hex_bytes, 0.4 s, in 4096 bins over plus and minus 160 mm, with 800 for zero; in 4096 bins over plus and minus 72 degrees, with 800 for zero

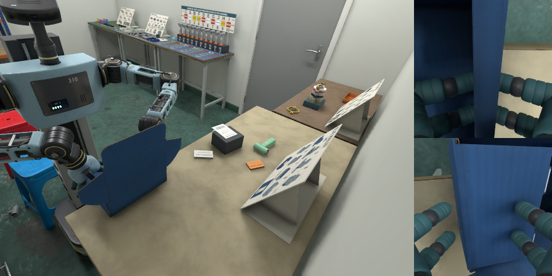R -321 570 494, 20 95 23, 64 -30 70, 65, tips 18 -40 125, 19 41 124, -19 40 124, -19 -40 124. L -177 644 655, 0 100 0, 66 0 75, 4, tips 19 11 107, 19 -9 105, -19 -9 105, -19 10 106. Base. Camera 1460, 4 58 81, 100 -7 0

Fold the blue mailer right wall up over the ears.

7FA80580F8008008006A68008008008007E5800800800800800800800800804800800800800FFF800800800800800800800800800800800800800800800
